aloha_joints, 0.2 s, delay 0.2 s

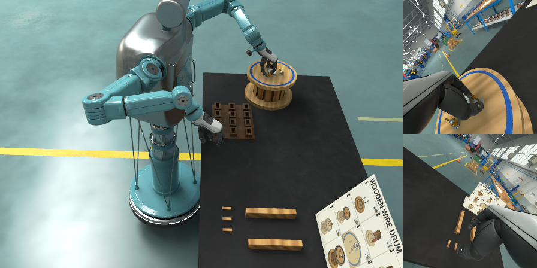R joints 61 108 -43 130 -91 62 -148, 363 -416 1164, 0 1 -100, 100 -1 0, 26, tips 15 18 124, 15 75 125, 6 43 74. L joints 98 67 -104 122 49 -65 72, 479 301 1025, 0 1 -100, -99 -11 0, 8, tips 27 -31 123, 15 -65 124, 6 -45 63. Torso joints 369. Base. Camera 581 -1382 2157, -18 70 -69, 96 28 2
[1.706, 1.177, -1.810, 2.122, 0.863, -1.140, 1.254, 0.09, 0.027, -0.031, 0.123, 0.015, -0.065, 0.124, 0.006, -0.045, 0.063, 1.073, 1.880, -0.754, 2.272, -1.593, 1.084, -2.591, 0.27, 0.015, 0.018, 0.124, 0.015, 0.075, 0.125, 0.006, 0.043, 0.074, 0.369, 0.000, 0.000, 0.000]

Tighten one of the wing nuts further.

[1.708, 1.107, -1.755, 2.137, 0.867, -1.378, 1.529, 0.48, 0.015, -0.003, 0.124, 0.015, -0.090, 0.125, 0.006, -0.044, 0.072, 1.073, 1.881, -0.752, 2.275, -1.593, 1.085, -2.589, 0.26, 0.015, 0.018, 0.124, 0.015, 0.075, 0.125, 0.006, 0.043, 0.074, 0.369, 0.000, 0.000, 0.000]
